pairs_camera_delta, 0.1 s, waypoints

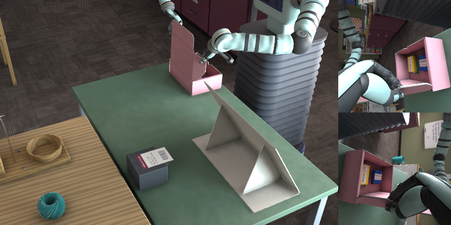R 17 -372 2038, -26 96 7, 89 26 -37, 0, tips 12 32 104, 17 41 104, 3 47 104. L 141 -223 1836, -56 60 57, -19 58 -79, 0, tips 12 -32 104, 18 -41 104, 4 -47 105. Base. Camera 1901, 0 -81 -59

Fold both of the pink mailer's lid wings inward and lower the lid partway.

R: position x=+14 y=+4 z=-3 rotation rx=+0.0 ry=+10.2 rz=+7.5 thumb thumb_x=+5 thumb_y=+23 thumb_z=-11 index index_x=-1 index_y=-13 index_z=-7 middle middle_x=+0 middle_y=-8 middle_z=-4 | L: position x=+4 y=-7 z=+12 rotation rx=+0.2 ry=-10.2 rz=-7.8 thumb thumb_x=+4 thumb_y=-24 thumb_z=-11 index index_x=-2 index_y=+13 index_z=-7 middle middle_x=+0 middle_y=+10 middle_z=-4 | base forward=+0 left=+0 turn_left=+0.0
